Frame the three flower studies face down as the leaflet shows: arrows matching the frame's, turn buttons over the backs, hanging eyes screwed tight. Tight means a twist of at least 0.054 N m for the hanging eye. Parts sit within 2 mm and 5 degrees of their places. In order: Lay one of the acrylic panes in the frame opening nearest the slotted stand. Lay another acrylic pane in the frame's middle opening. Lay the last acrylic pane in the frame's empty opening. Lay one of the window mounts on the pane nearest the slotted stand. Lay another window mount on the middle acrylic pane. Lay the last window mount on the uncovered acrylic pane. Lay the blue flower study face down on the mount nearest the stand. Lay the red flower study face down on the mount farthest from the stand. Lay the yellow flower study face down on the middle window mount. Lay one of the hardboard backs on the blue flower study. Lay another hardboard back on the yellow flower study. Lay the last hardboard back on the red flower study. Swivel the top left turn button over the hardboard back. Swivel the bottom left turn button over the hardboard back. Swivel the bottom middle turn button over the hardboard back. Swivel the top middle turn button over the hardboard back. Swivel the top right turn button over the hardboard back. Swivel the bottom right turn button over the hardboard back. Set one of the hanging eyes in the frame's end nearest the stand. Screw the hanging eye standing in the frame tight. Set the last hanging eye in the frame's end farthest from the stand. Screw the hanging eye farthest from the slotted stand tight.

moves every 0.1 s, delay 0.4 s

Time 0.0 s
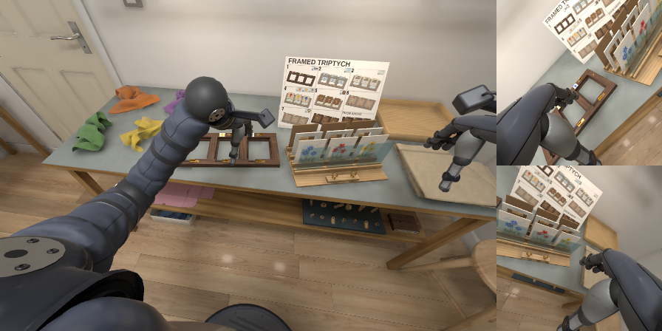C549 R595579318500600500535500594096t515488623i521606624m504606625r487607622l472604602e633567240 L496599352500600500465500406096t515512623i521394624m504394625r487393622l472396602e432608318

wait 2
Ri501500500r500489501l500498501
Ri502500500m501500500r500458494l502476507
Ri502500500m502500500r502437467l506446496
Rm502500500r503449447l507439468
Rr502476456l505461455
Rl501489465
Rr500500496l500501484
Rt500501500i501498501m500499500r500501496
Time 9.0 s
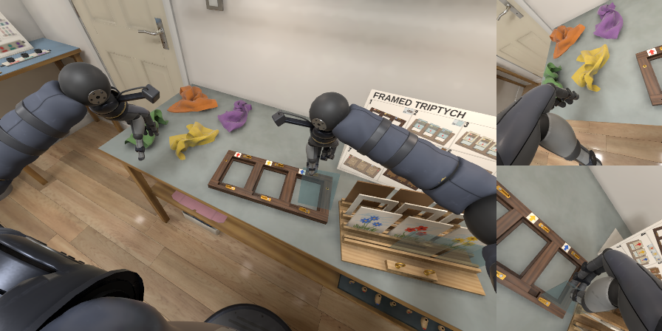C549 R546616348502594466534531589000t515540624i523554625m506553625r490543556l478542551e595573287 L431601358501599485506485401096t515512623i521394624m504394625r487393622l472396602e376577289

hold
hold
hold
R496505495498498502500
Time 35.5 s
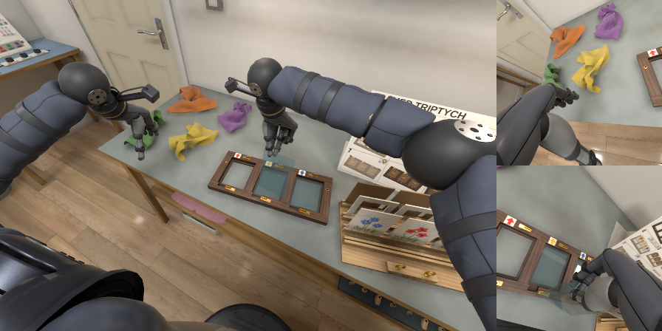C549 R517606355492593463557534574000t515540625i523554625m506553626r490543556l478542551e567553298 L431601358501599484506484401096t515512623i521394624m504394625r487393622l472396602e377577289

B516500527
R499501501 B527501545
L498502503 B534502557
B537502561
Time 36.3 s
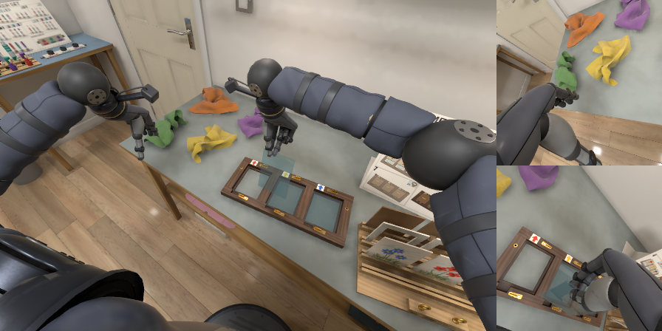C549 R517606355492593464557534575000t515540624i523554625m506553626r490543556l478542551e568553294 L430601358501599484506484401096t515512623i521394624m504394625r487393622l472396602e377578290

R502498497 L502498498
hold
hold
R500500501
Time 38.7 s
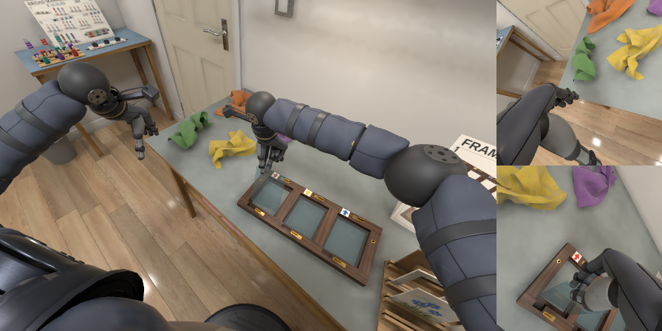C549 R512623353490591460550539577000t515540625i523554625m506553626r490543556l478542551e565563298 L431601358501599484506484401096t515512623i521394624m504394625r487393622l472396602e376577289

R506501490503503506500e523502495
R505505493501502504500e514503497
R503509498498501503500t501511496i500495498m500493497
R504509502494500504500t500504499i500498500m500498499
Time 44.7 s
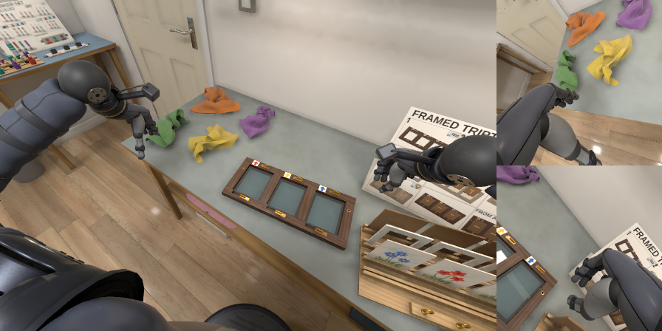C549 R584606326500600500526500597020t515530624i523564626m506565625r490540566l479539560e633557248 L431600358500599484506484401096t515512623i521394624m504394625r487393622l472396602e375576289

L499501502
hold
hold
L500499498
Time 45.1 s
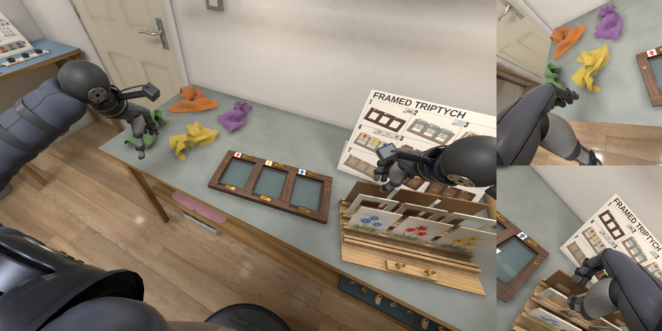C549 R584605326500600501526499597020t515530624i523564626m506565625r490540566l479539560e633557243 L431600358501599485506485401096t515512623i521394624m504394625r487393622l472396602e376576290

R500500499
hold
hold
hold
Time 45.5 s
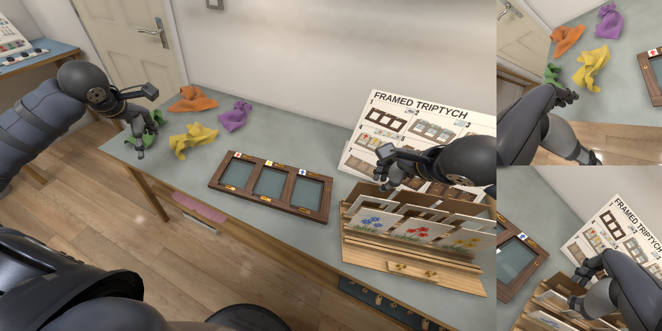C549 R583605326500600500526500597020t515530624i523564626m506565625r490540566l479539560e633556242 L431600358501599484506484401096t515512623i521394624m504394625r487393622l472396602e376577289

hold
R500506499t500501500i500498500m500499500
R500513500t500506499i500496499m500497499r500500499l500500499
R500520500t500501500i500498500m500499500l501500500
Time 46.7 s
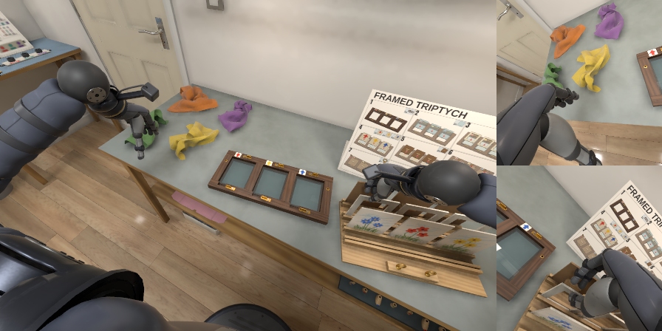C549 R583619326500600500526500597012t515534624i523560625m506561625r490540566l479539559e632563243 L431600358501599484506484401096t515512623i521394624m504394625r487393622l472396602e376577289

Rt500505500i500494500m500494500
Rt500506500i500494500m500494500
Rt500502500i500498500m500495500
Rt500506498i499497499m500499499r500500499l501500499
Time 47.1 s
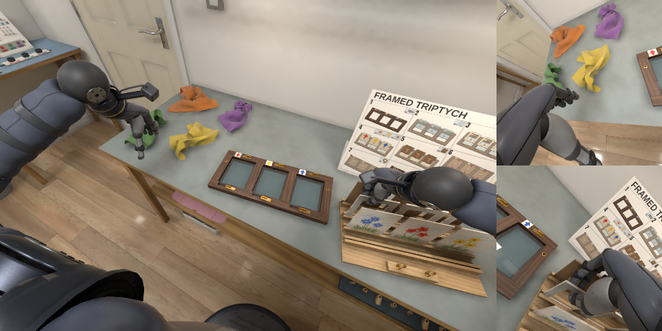C549 R583622326500600500525500597007t515536625i524557626m506558626r490540566l478539560e632564243 L431600358501599484506484401096t515512623i521394624m504394625r487393622l472396602e376577289

Rt501512495i499495497m500497497r500500497l501500497
Rt501518493i498492496m499495496
Rt501516494r500500497l501500497
R500499500m499493497r500500497l501500497
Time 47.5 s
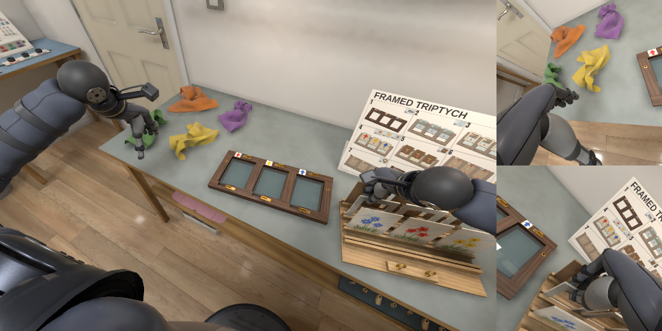C549 R583622326500600500526500597001t515538626i524553627m506554626r490540567l478539560e632564243 L431600358501599484506484401096t515512623i521394624m504394625r487393622l472396602e376577289

R500493500r500500497
R500486500r500500497l500500498
R500479500m500494497r500500497l500500498e501489500
R496476501e499486505
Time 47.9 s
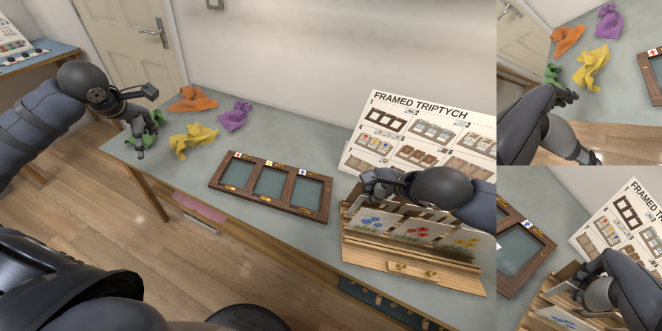C549 R583622326500600500526500597000t515540624i524554626m506554625r490540563l479539557e632564242 L431600358501599484506484401096t515512623i521394624m504394625r487393622l472396602e376577289

R480480505r500501497l500501498
R461487510
R449492514
R446495517499500500500r500501499l500501499
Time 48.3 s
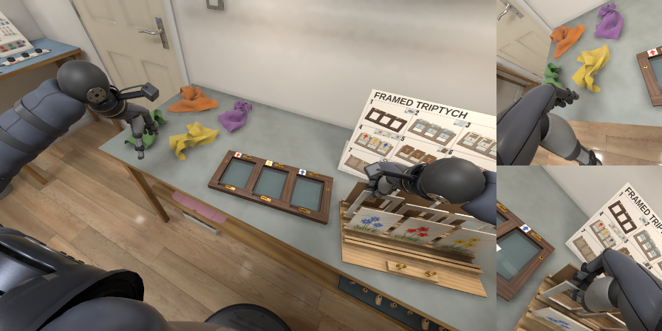C549 R583615326500600500526500597000t515540624i524553625m506554625r490540559l479539554e633562242 L431600358501599484506484401096t515512623i521394624m504394625r487393622l472396602e376577289

R451500524494501499500e464495554
R460505533488503498500
R472509541484505498500t502515494r499501499l500501499
R480512545481505498500
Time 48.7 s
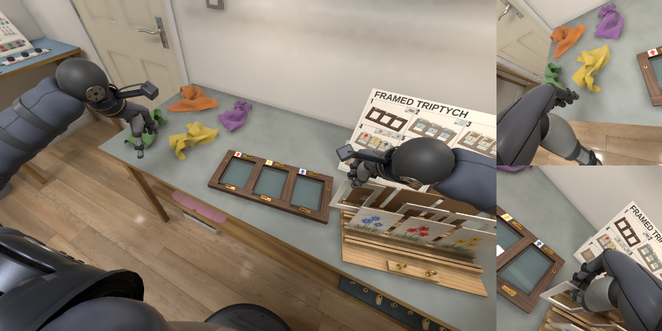C549 R566609331500600500525500597000t515540624i524553625m506554625r490541557l479540552e627559255 L431599358501599485506484401096t515512623i521394624m504394625r487393622l472396602e376576290

R486511541482505498500
R490509531486504499500
R494505519492502500500
R499502508497501500500
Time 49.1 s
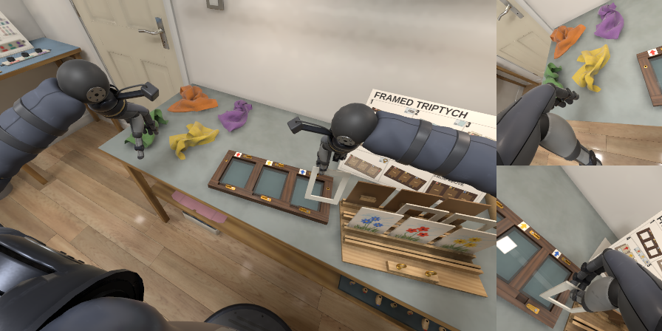C549 R551612345502598481531518593000t515540624i524553625m506554625r490542556l478542551e610558278 L431600358501599485506485401096t515512623i521394624m504394625r487393622l472396602e376576289

hold
hold
hold
R496506495
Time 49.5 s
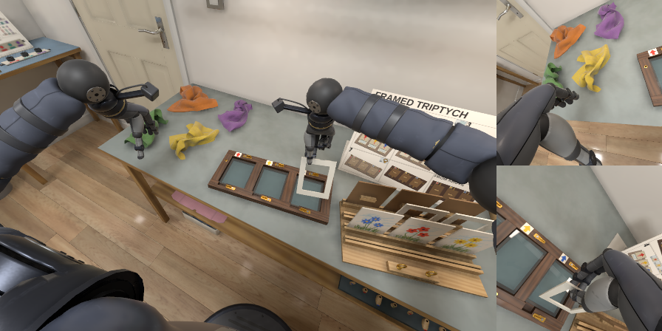C549 R547615356501593462535535587000t515540624i524553625m506554625r490542556l478542551e592559290 L431600358501599484506484401096t515512623i521394624m504394625r487393622l472396602e377576289

R492512491499500500500
R492515491498500500500
R493514495498500501500
R495510498
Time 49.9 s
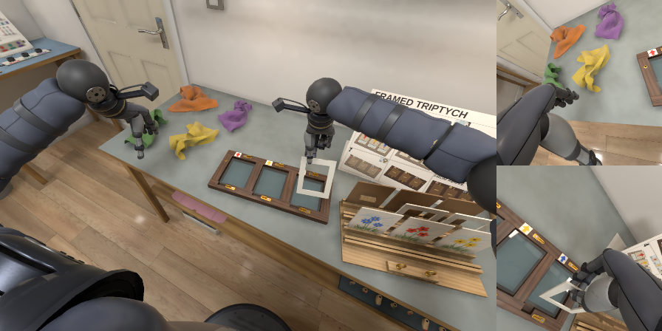C549 R547616356501593463535534587000t515540624i524553625m506554625r490542556l478542551e591559291 L431600358501599484506484401096t515512623i521394624m504394625r487393622l472396602e376576289

R496506500
R495502500
R496500500500501501500
R501500498501502503500
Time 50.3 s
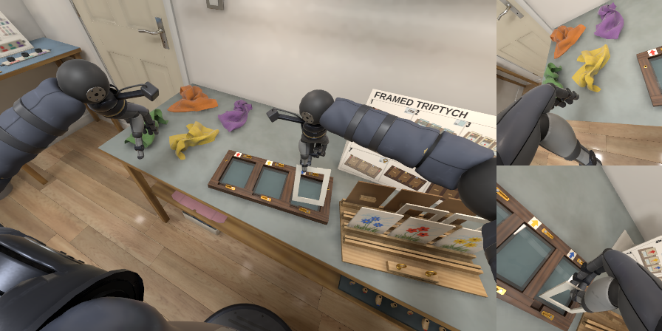C549 R544622353501592461535537586000t515540624i524553625m506554625r490542556l478542551e590562291 L431600358501599484506484401096t515512623i521394624m504394625r487393622l472396602e376576290

R506501496502502506500e515499493
R508501494502503507500e519500490
R508501492502503506500e518503490
R505504494500502505500e511507493
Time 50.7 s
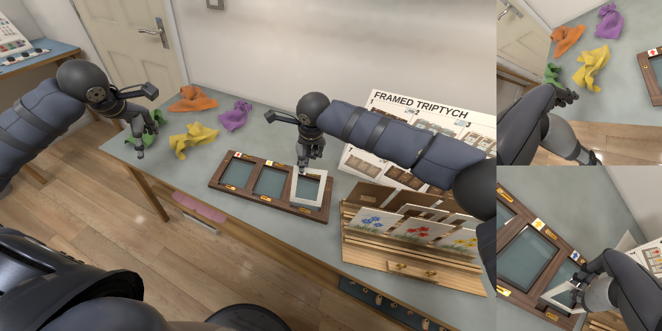C549 R542623353499592461535537586000t515540624i524553625m506554625r490542556l478542551e589563291 L431600358501599484506484401096t515512623i521394624m504394625r487393622l472396602e376576289

R504506499497501503500t502511496i499494498m500495497r500501500
R504507504494500502500t501504499i500498499m500498499
R504507507492500503500t500499500i500501500m500501500r500499500
R504506507492500503500t500498500i500502500m500502500r500499500
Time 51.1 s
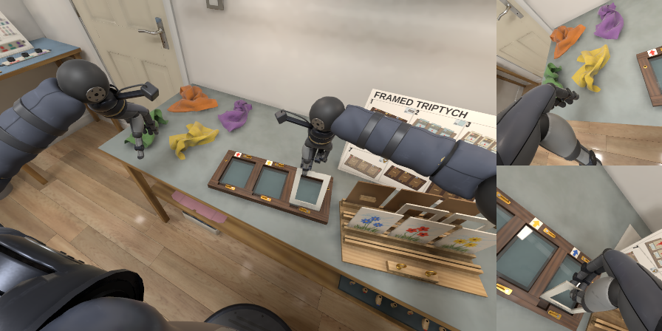C549 R545623351490593464535537586000t515540624i524553625m506554625r490542556l478542551e596564288 L431599358501599484506484401096t515512623i521394624m504394625r487393622l472396602e376576290

R504506506493499502500t500497500i500503500m500503500
R504505506498499503500t500496500i500504500m500504500
R503506507502499503500i500504500r500499502l500499501
R505512510503499502500t500491500i499510500m500509500r500499504l501498505
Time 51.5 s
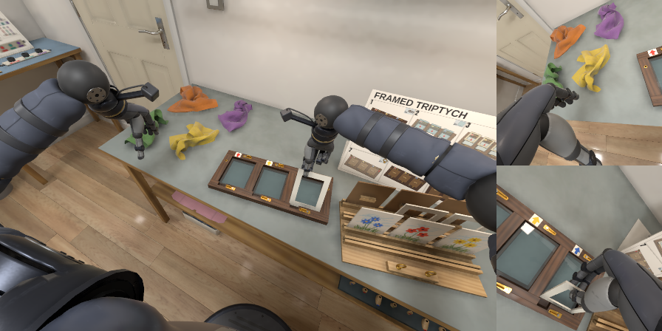C549 R546626352485588455534547582001t515539625i524555626m506555625r490542556l478542551e595567288 L431600358501599484506484401096t515512623i521394624m504394625r487393622l472396602e376577289

R505518513t500497500i500504500m500503500r500501505l500499504
R505522514t500491500i500509500m500509500r500500506l501498504
R504524513l501498503
R504526510503500499500m500505500r500499504l501499503
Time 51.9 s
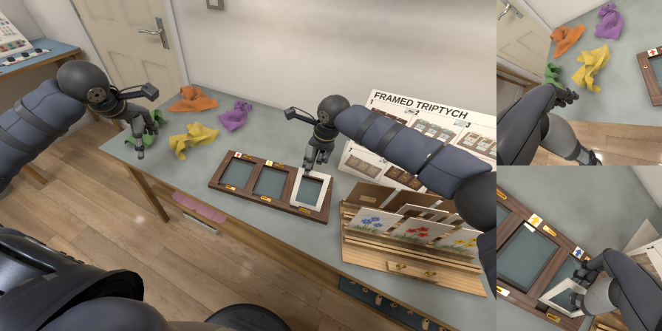C549 R548629355483587453531550581010t515535625i524559625m506559625r490541557l478541551e592568289 L431600358501599484506484401096t515512623i521394624m504394625r487393622l472396602e376577289

R503525508506500498500
R504516508505501498500r500500502l500500502
R504505510504501498500
R504501511503500499500l500500501
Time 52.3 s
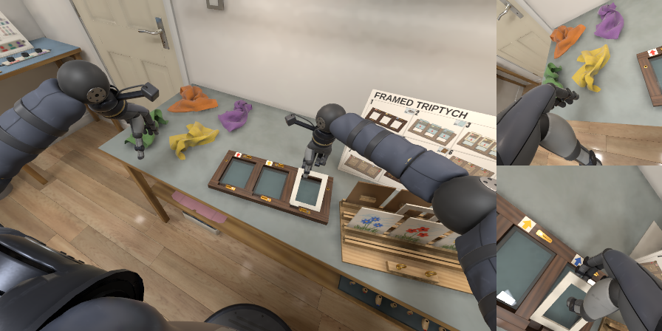C549 R550639361483587454530549582028t515526625i524569626m506569625r490540563l479539557e587573290 L431600358501599484506484401096t515512623i521394624m504394625r487393622l472396602e376577289

R503501510502500499500t500501500i500499500
R503501506t500506499i499497499m500498499
R501501503501500500500t500504500i500496500m500497500
R498501497i500499500m500499500e505497498
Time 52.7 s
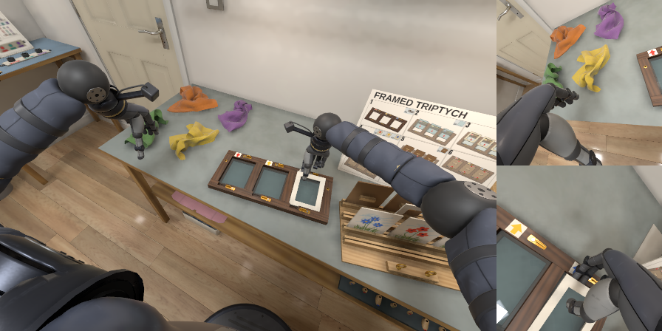C549 R551645365485590460532543584030t515524624i524569626m506569625r490540566l479538559e585576291 L431600358501599485506484401096t515512623i521394624m504394625r487393622l472396602e376577289

R498502489501500500500t501506499i500497500m500497500r500500498l500501499
R502504477503500499500t500501500i500499500m500499500r500500501l501500500
R506508468504500498500t500505498i499497499m500497499r500500499
R505505476503500499500t499498500i500499500m500499500r500500501l500500501
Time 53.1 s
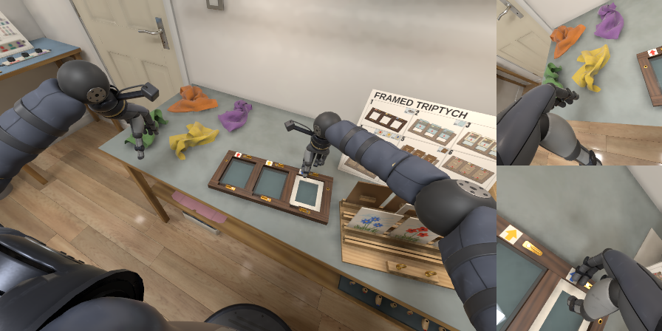C549 R552645367485591461532542585023t515529624i524566625m506567625r490540566l479539559e582576292 L431600358501599484506484401096t515512623i521394624m504394625r487393622l472396602e376577289

R502502491t500503500i500498500m500499500
R499500500500500500500t501507498i500496499m500497499r500500497l500501498
Rt501512497i499494498m500495498r500500497
Rt500495501i500502501m500500501r500500501l500500501
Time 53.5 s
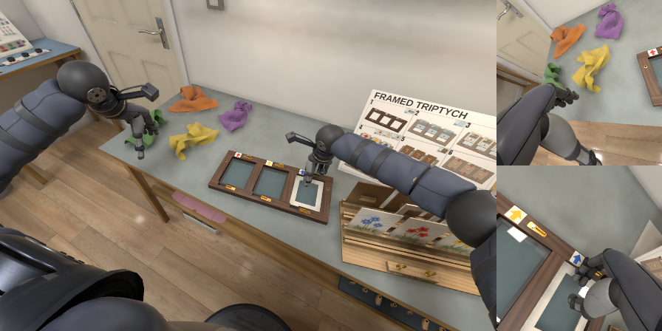C549 R553648357487593465533537587017t515532623i523564625m506565625r490540565l479539559e593577287 L431600358501599484506484401096t515512623i521394624m504394625r487393622l472396602e376577289

R502498499r500500502l500500502
R507489496r500500502
R513478492r500500501
R522465490502499499500m500501500
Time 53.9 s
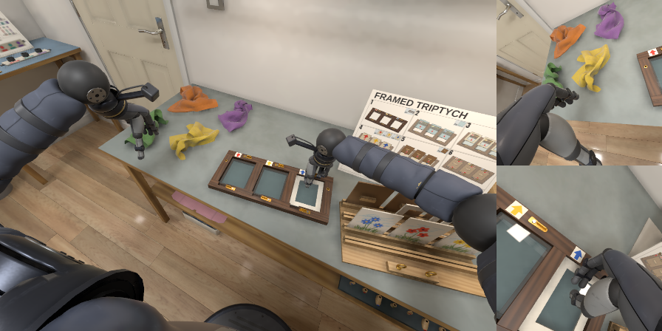C549 R553648357487593466533537587008t516538622i523560624m506562624r490540563l479540558e595577285 L431600358501599484506484401096t515512623i521394624m504394625r487393622l472396602e377577289

R530455488504499499500l500499500e533474482
R535449488506498498500
R536449487506498498500
R537454483506498498500
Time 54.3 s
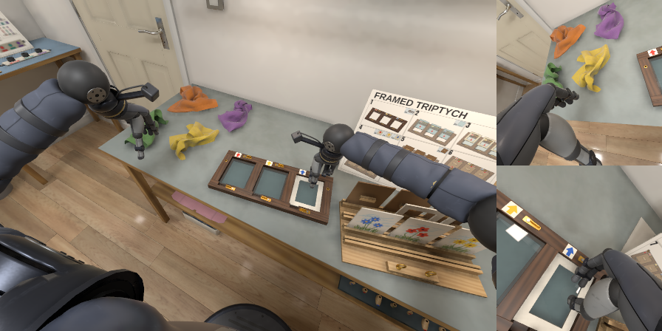C549 R557641354487593466533536587020t515529624i523564626m506564625r490540566l478540560e599575283 L431600358501599484506484401096t515512623i521394624m504394625r487393622l472396602e376577289

R540460479507498498500
R545467473508497497500e534484455
R547474468509497497500e534488446
R546487464510497497500e530496441
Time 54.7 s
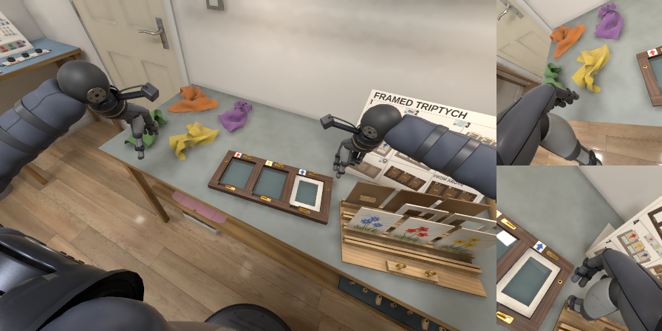C549 R572620349491596475532527591020t515529624i523565626m506565625r490540566l478539560e613564274 L431600358501599484506484401096t515512623i521394624m504394625r487393622l472396602e376577289

R543502462510497497500e525503437
R540515461509497498500
R536522461507498498500
R528519471504499498500
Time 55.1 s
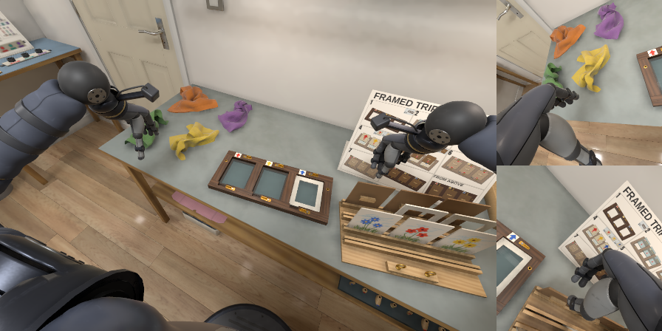C549 R591608337496599487529513595020t515529624i523565626m506565625r490540566l478539560e628558255 L431600358501599484506484401096t515512623i521394624m504394625r487393622l472396602e376577289

R519511484
R510505495500500500500
hold
R500500500
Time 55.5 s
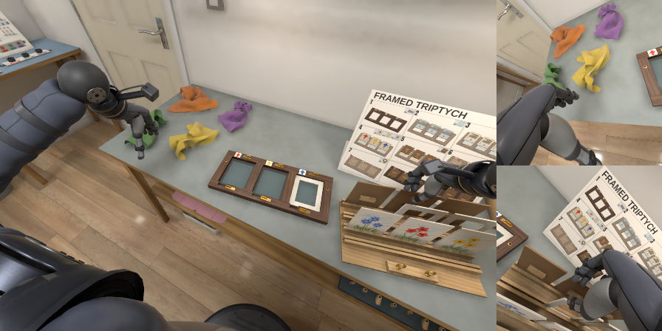C549 R606613323500600499526501597020t515529624i523565626m506565625r490540566l478539560e636560227 L431600358501599484506484401096t515512623i521394624m504394625r487393622l472396602e376577289

hold
hold
hold
R500508500t500501500i500498500m500499500
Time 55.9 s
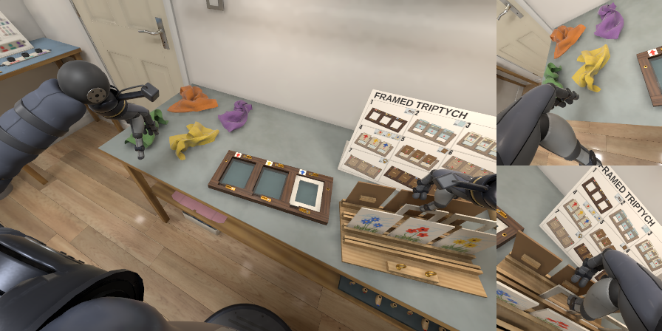C549 R611616319500600500526500597021t515529624i523565626m506565625r490540566l478539560e637561220 L431600358501599484506484401096t515512623i521394624m504394625r487393622l472396602e376577289

R500515500t500506499i500496499m500497499r500500499l501501499
R500516500t500501500i500498500m500499500r499500500l501500500
R500513500500500501500t500506499i500497499m500497499r500500499l501500499
R500507500t500501500i500497500m500498500r500500501l500500501
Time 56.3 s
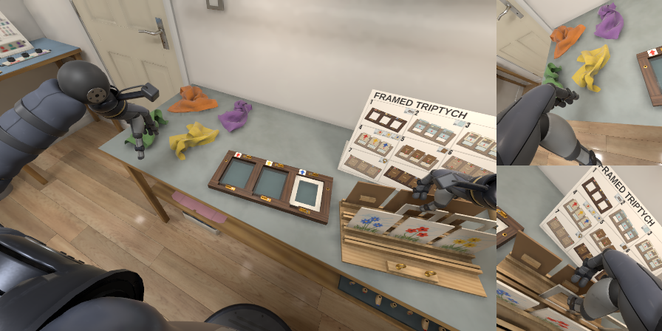C549 R611616319500600501526499597020t515529624i523565626m506565625r490540566l478539560e637561221 L431600358501599484506484401096t515512623i521394624m504394625r487393622l472396602e376577289

Rt500503500i500495500m500496500
Rm500496501
Rt500502501i500495500m500496501
Rt499503501i500495500m500495500
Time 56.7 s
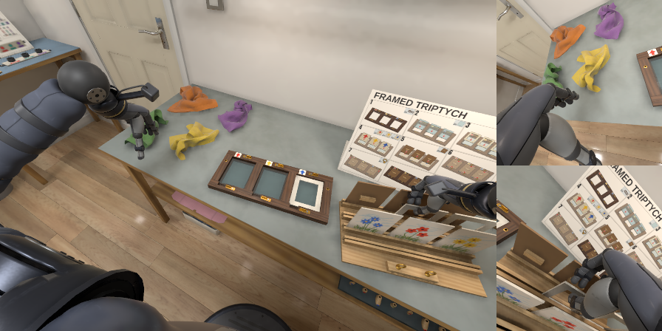C549 R611622319500600500525500597013t515534624i524561625m506562625r490540566l479539559e636562221 L431600358501599484506484401096t515512623i521394624m504394625r487393622l472396602e376577289

Rt499504500i500495500m500494500
Rt500505500i500496500m500494500
Rt500502499i500498499m500499499r500500499
Rt501508497i499496498m500498498r500500498l500500499
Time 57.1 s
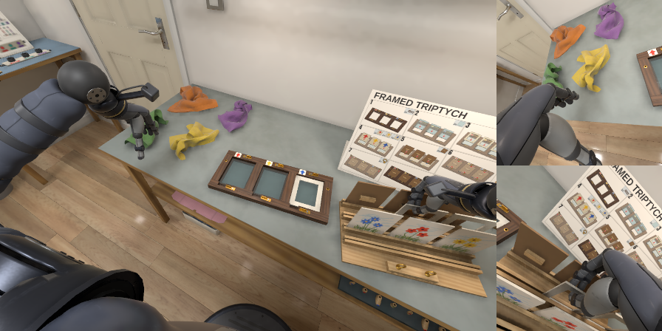C549 R611622319500600500525500597006t515535624i524556626m506557626r490540567l479539560e637563221 L431600358501599484506484401096t515512623i521394624m504394625r487393622l472396602e376577289

Rt501514495i498495497m499496497r500500497l501500497
Rt502515494i498493497m499494497r500500497
Rt502514495r500500497l501500497
Rr500500497l501500497
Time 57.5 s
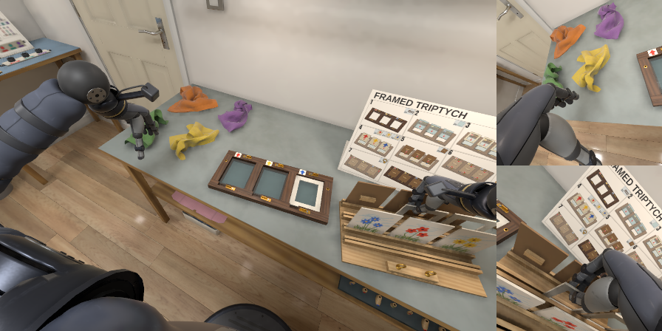C549 R611622319500600500526500597001t515537625i524553626m506553626r490540566l479539560e637563221 L431600358501599484506484401096t515512623i521394624m504394625r487393622l472396602e376577289

Rr500500497
Rr500500497l500500498
Rr500500497l500500498
R500499500
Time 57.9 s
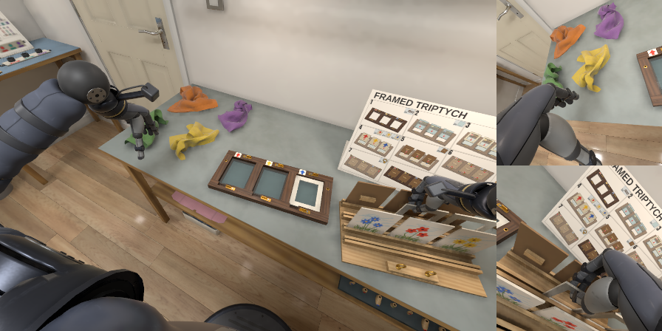C549 R611622319500600500526500597000t515539624i524553625m506553625r490540563l479539557e637563221 L431600358501599484506484401096t515512623i521394624m504394625r487393622l472396602e376577289

R500493500r500501498l500501498
R499485500
R498477500
R493474501r500501499l500501499
R474481506e499494517
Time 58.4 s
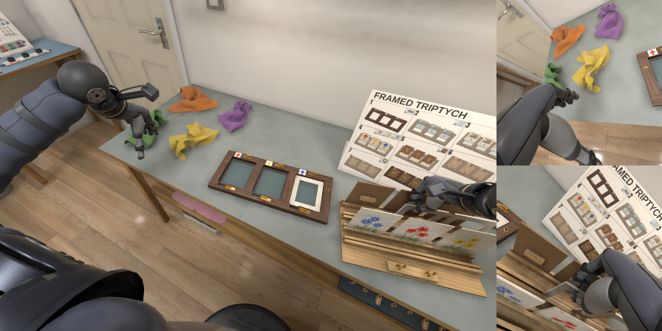C549 R611622319500600500526500597000t515539624i524553625m506553625r490540559l479539553e637563221 L431600358501599484506484401096t515512623i521394624m504394625r487393622l472396602e376577289

R454490512e496499534
R442496516t501513496r499501499l500501499e493502545
R438497517e489502551
R437497516e483501556
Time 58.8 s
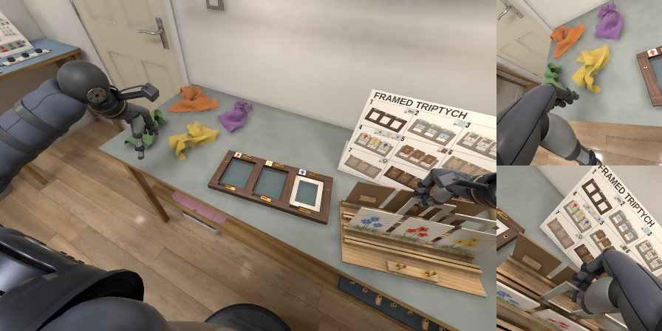C549 R610614319500600500526500597000t515539624i524553625m506553625r490541557l479541552e637561221 L431600358501599484506484401096t515512623i521394624m504394625r487393622l472396602e376577289

R437496515
R438497515499500500500
R441497515498501500500
R451496513492507500500
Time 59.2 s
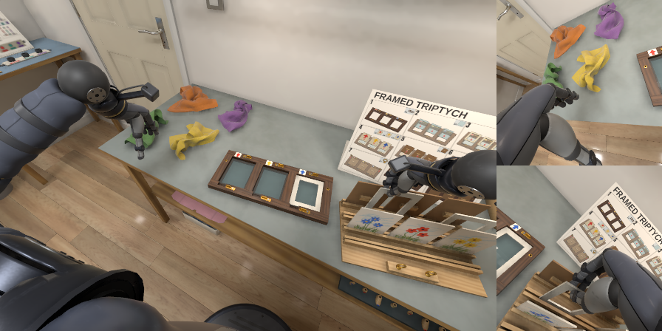C549 R587611325500600500526500597000t515539624i524553625m506553625r490542556l478542551e634560239 L431600358501599484506484401096t515512623i521394624m504394625r487393622l472396602e376577289

R461495511486514500500
R469493509481518500500
R475494507479520500500e459490536
R482495505483516501500e468490525
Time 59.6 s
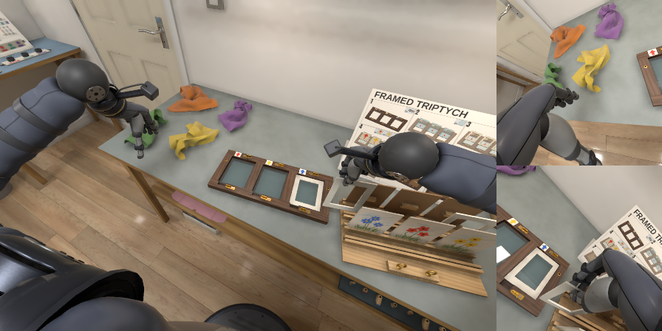C549 R561609332500600499526501596000t515539624i524553625m506553625r490542556l478542551e622561263 L431599358501599485506485401096t515512623i521394624m504394625r487393622l472396602e376576290

R489497503488511501500e479491515
R495498500e490493507
R499498500e497496502
R501500500500500500500
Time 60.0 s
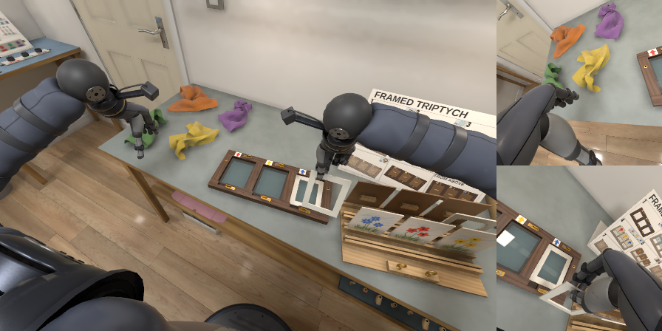C549 R547607335496596474549525584000t515539624i524553625m506553625r490542556l478542551e605559282 L431600358501599484506484401096t515512623i521394624m504394625r487393622l472396602e376577289

R501500500
B501500501
B507500510
B517500527
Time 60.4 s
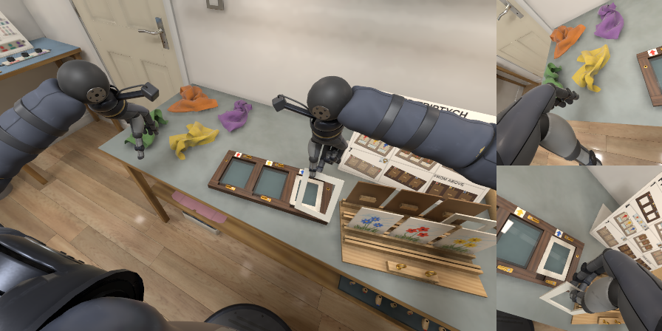C549 R543606335492593464556534575000t515539624i524553625m506553625r490542556l478542551e599556286 L431600358501599484506484401096t515512623i521394624m504394625r487393622l472396602e376577289

R499501502 L499501501 B528501542
R498502504 L498502503 B535501549
B538501552
B536501551
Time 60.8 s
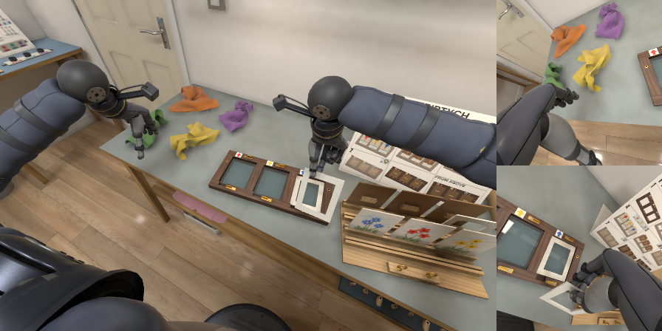C549 R543606336492593464557534575000t515539624i524553625m506553625r490542556l478542551e598556288 L431600358501599485506485401096t515512623i521394624m504394625r487393622l472396602e376577289

B530501544
B520500529
L500499498 B509500511
R502498497 L502499498
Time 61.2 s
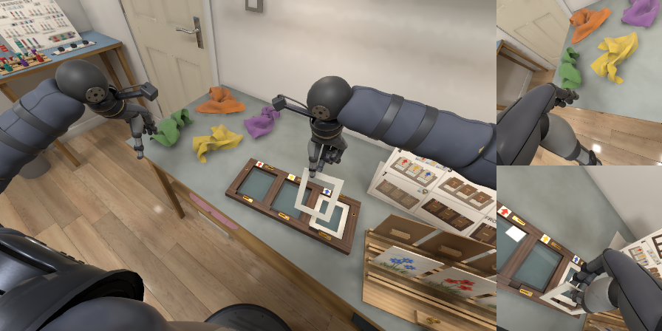C549 R543606335492593464557534575000t515539624i524553625m506553625r490542556l478542551e599556286 L431600357501599484506484401096t515512623i521394624m504394625r487393622l472396602e376577289

hold
hold
hold
hold
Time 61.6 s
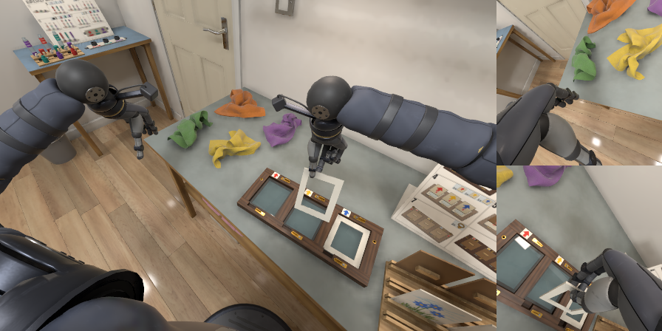C549 R543606335492593464557534575000t515539624i524553625m506553625r490542556l478542551e599556286 L431600357501599484506484401096t515512623i521394624m504394625r487393622l472396602e377577289

hold
R501500499
hold
hold
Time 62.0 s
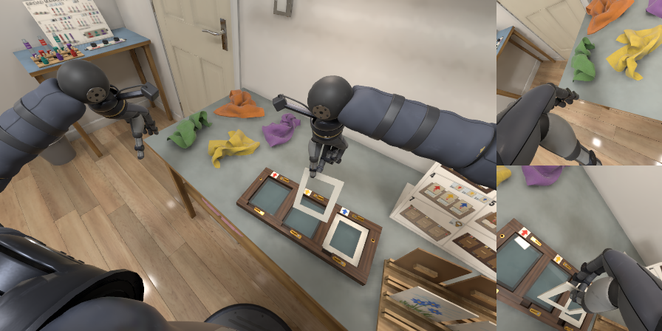C549 R543605335492593464556534575000t515539624i524553625m506553625r490542556l478542551e599556286 L431600358501599485506485401096t515512623i521394624m504394625r487393622l472396602e376577290

R497512499499500499500
R495524497
R494526496499500499500
R495521496
